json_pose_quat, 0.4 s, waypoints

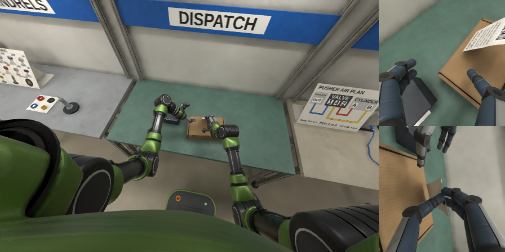R 594 -13 1035, 81 44 -38, 43 -1 90, 0, tips 0 -3 143, 12 8 146, -12 8 147. L 642 117 998, 57 -39 -73, -72 -67 -20, 99, tips 0 59 146, 12 -57 147, -12 -57 147. Base. Camera 100 13 1779, 49 9 -86, 19 -98 0
{"right": {"position": [0.594, -0.013, 1.035], "rotation": [0.231, 0.498, 0.663, 0.509], "gripper": 0.000, "thumb": [0.000, -0.003, 0.143], "index": [0.012, 0.008, 0.146], "middle": [-0.012, 0.008, 0.147]}, "left": {"position": [0.642, 0.117, 0.998], "rotation": [0.055, 0.836, -0.404, 0.366], "gripper": 0.099, "thumb": [0.000, 0.059, 0.146], "index": [0.012, -0.057, 0.147], "middle": [-0.012, -0.057, 0.147]}, "base": [0.000, 0.000, 0.000]}

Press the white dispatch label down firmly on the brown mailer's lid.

{"right": {"position": [0.584, -0.013, 1.007], "rotation": [0.205, 0.537, 0.644, 0.505], "thumb": [0.000, 0.015, 0.134], "index": [0.012, -0.019, 0.129], "middle": [-0.012, -0.022, 0.127]}, "left": {"position": [0.643, 0.106, 0.995]}}
